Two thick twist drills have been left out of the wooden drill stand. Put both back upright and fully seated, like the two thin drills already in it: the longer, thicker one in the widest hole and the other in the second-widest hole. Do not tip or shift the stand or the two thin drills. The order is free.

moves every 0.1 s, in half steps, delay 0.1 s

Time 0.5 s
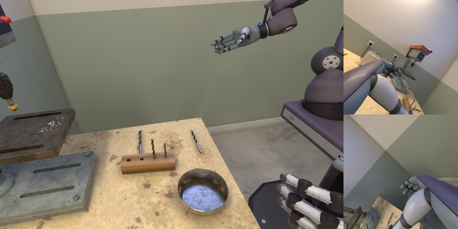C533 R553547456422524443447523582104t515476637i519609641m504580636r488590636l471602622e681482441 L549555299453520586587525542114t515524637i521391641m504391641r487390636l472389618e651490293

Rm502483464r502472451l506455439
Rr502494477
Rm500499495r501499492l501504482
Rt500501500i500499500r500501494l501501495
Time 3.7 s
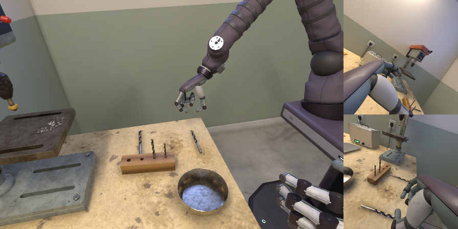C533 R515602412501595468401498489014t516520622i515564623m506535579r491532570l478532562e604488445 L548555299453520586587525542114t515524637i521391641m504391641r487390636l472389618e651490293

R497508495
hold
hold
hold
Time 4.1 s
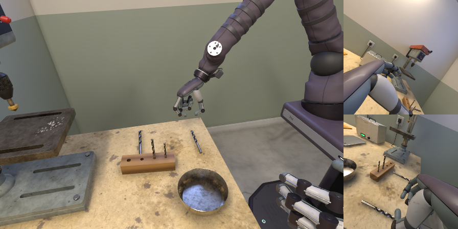C533 R514604411505597475401500483014t516520622i515564623m506535579r491532570l478532562e601489440 L548555299453520586588525542114t515524637i521391641m504391641r487390636l472389618e651490293

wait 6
R503498503
hold
hold
hold
R505510497506500501500t500502500i500498500
R508526494514500503500t500503499i501497499r500500499
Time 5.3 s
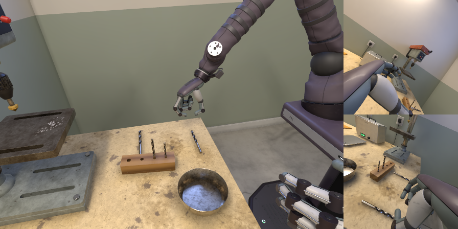C533 R514604411504597475401500483014t516520622i515564623m506535579r491532570l478532562e602489440 L548555299453520586588525542114t515524637i521391641m504391641r487390636l472389618e651490293

R510544490524498503500t500501500i500499500r500499500
R513556489532498505500t500504499i501497499m500500499r500500499l500500499
R513562489534498506500t500499500i499500500m500500501r500500501l500500501
R512564490531498507500t500502499i500497499m500500499r500500499l500500499
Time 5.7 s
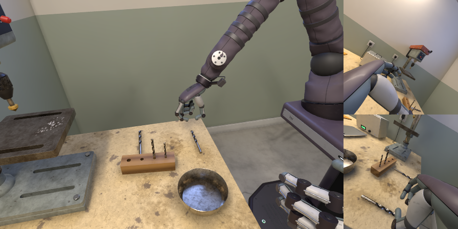C533 R515611410503599485402500483011t516522622i516562622m506535579r491532570l478532562e600490430 L548555299453520586588525542114t515524637i521391641m504391641r487390636l472389618e651490293

R509562496521498505500t500499501i500501501m500500501r500500501l500500501
R504556499
R504544501
R503532503t500499500
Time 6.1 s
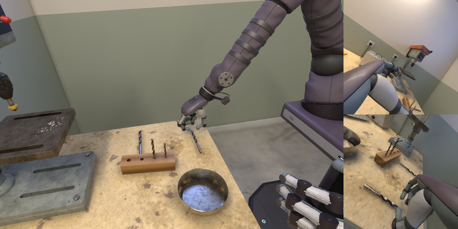C533 R516621409500600499402500481010t516523622i516561623m506535580r491532570l478532563e597494417 L548555299453520586588525542114t515524637i521391641m504391641r487390636l472389618e651490293

R502516500
hold
Rr500500499
R502500500
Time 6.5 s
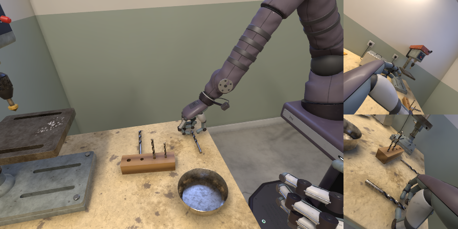C533 R516625409500600500402500481011t516522622i516562623m506535580r491532571l478532563e594496417 L548555299453520586588525542114t515524637i521391641m504391641r487390636l472389618e651490293

hold
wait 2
R502502502
hold
R502504502
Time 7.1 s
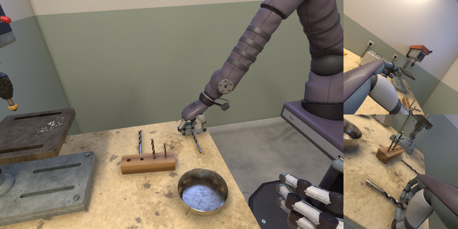C533 R516626409500600500402500481011t516522622i516562623m506535580r491532570l478532563e594497417 L548555299453520586588525542114t515524637i521391641m504391641r487390636l472389618e651490293

R502504502
R502504502
R502504502
R502504502
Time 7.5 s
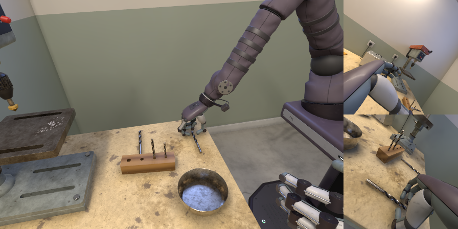C533 R516627409500600500402500481011t516522622i516562623m506535580r491532570l478532563e593497417 L548555299453520586588525542114t515524637i521391641m504391641r487390636l472389618e651490293

R502504502
hold
hold
R502500500t500505500i500495500
hold
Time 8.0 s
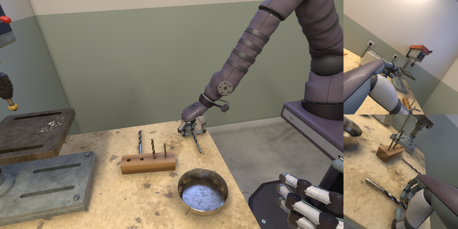C533 R516627409500600500402500481011t516522622i516562623m506535580r491532570l478532563e593497417 L548555299453520586588525542114t515524637i521391641m504391641r487390636l472389618e651490293

R502502500i500495500
Ri501495500
R502504502t501501500i501495500
Rt501502500i501495500
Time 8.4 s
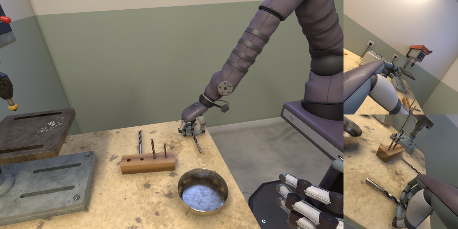C533 R516627409500600500402500481004t516527622i516557623m506535580r491532570l478532563e593498417 L548555299453520586588525542114t515524637i521391641m504391641r487390636l472389618e651490293

Rt501503500i500495500
R504502501t500504500
Ri500496500
R503502503t500500499i500499499l500500499
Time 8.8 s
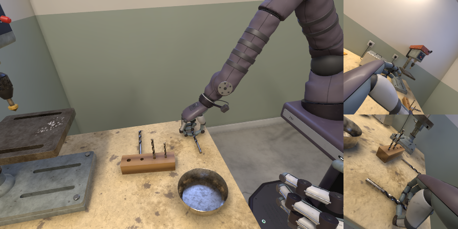C533 R516627409500600500402500481000t516529622i517552623m507535580r491532570l478532563e593498418 L548555299453520586588525542114t515524637i521391641m504391641r487390636l472389618e651490293

Rt501502499i501497498m500501497r500501497l500500497
Rt500503498i501495497m500500496r500500496
Ri501496498m500500496r500500496l500501497
Rt500504499i500495499m500500496r500501496l500501497
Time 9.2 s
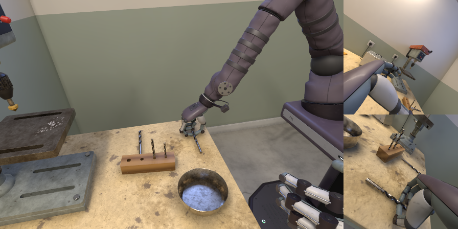C533 R516628409500600500402500481000t517530621i517551622m507535576r491533567l478532560e593498418 L548555299453520586588525542114t515524637i521391641m504391641r487390636l472389618e651490293

Rm500500496r500501496l500501497
R502502502m500500496l500501497
Rm500500496r500501497l500501497
hold
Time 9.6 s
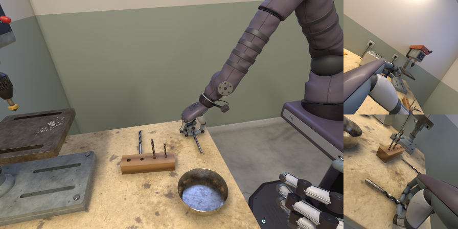C533 R516628409500600500402500481000t517530621i517550622m507535571r491534562l478534556e593498418 L548555299453520586588525542114t515524637i521391641m504391641r487390636l472389618e651490293

Rm500501496r500501497l500501497
hold
Rr500501498
Rm500502498r500502498l499501499
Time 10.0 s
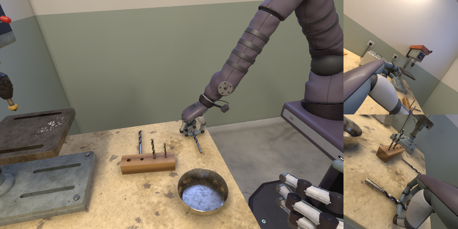C533 R516628409500600500402500481000t517530621i517550622m507536567r491535558l478535553e593498418 L548555299453520586588525542114t515524637i521391641m504391641r487390636l472389618e651490293

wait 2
R501494504506498501500
R499486506514496503500
R496476507521494505500
R490466508527490506500t500505498i501494497
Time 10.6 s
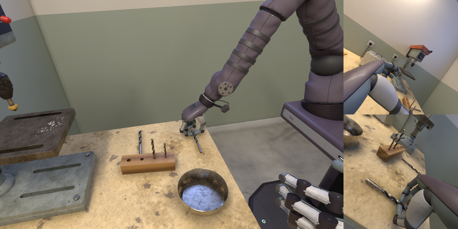C533 R516627410499600502402500480000t517530621i517550623m507538565r491537557l477535552e594498415 L548555299453520586588525542114t515524637i521391641m504391641r487390636l472389618e651490293

R486460507533486507500
R482456506539480511500
R479458501541476511500
R478460499540472513500
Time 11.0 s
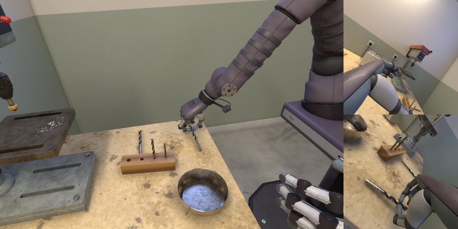C533 R514621412494598520404500473000t517530621i517550623m507538565r491537557l477535552e600499400 L548555299453520586588525542114t515524637i521391641m504391641r487390636l472389618e651490293

R479464495536468514500
R479468493533466516500
R482472490531464515500
R484474488529462517500
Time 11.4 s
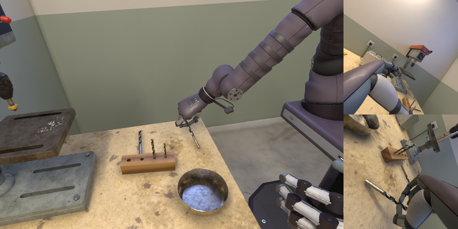C533 R509615412482591538410500456000t517530621i517550623m507538565r491537557l477535552e606501390 L548555299453520586588525542114t515524637i521391641m504391641r487390636l472389618e651490293

R487476485529462517500
R487476483527462518500
R491478484524460520500
R494478482522460519500
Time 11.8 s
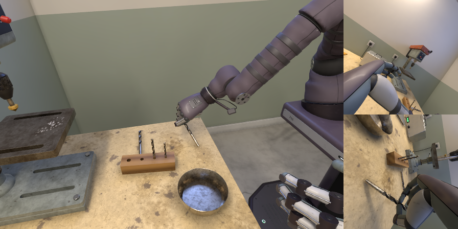C533 R505610409461579547423501436000t517530621i517550623m507538565r491537557l477535552e609501387 L548555299453520586588525542114t515524637i521391641m504391641r487390636l472389618e651490293

R498480483520460521500
R498480481520458521500
R499478479518458518500
R497472475515456516500
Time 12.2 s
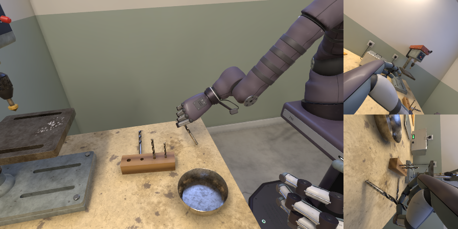C533 R503606406444569545438501421000t517531621i517550623m507538565r491537557l477535552e610499389 L548555299453520586588525542114t515524637i521391641m504391641r487390636l472389618e651490293

R490466471510454512500
R483462465506452508500
R474460459505450503500
R466456451508450502500
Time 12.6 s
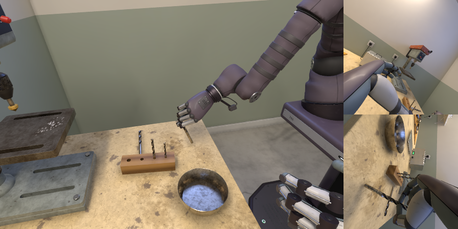C533 R501601400428561533461504408000t517531621i517550623m507538565r491537557l477535552e608495397 L548555299453520586588525542114t515524637i521391641m504391641r487390636l472389618e651490293

R455452445508450502500
R443452442508450500500
R430452439508450500500
R418454438510450500500
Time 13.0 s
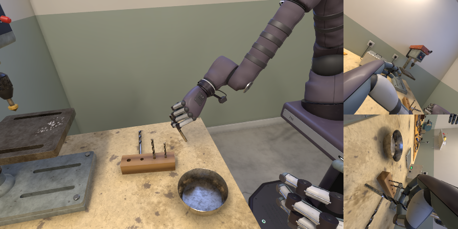C533 R494594390421559514488508401000t517531621i517550623m507538565r491537557l477535552e603491412 L548555299453520586588525542114t515524637i521391641m504391641r487390636l472389618e651490293

R408460434510452500500e428542557
R400468432512454501500e420560529
R397482428512454501500e413580495
R398494424513456499500
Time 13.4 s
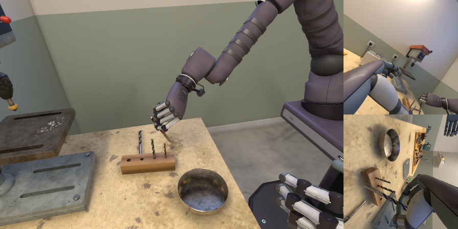C533 R478587377419559496516515402000t517531621i517550623m507538565r491537557l477535552e592497422 L548555299453520586587525542114t515524637i521391641m504391641r487390636l472389618e652490293

R414506427513462497500
R433514432511468496500
R455514445509476498500
R472510459504484499500
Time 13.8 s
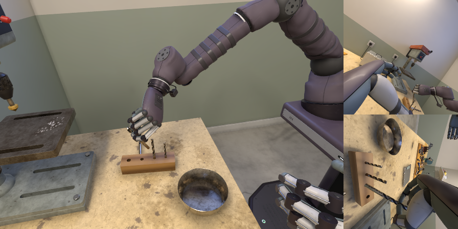C533 R463587364422560482538522410000t517531621i517550623m507538565r491537557l477535552e579513416 L548555299453520586587525542114t515524637i521391641m504391641r487390636l472389618e652490293

R487506477502492500500t500505499i501493496
hold
hold
hold
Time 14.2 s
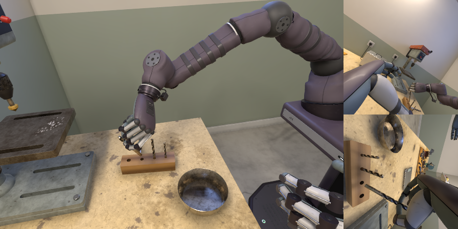C533 R459589358424561478544524413000t517530622i517550623m507538565r491537557l477535552e575520413 L548555299453520586588525542114t515524637i521391641m504391641r487390636l472389618e652490293

hold
hold
R502498502
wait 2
R508506508500498500500
R514516511
R512520511500498502500
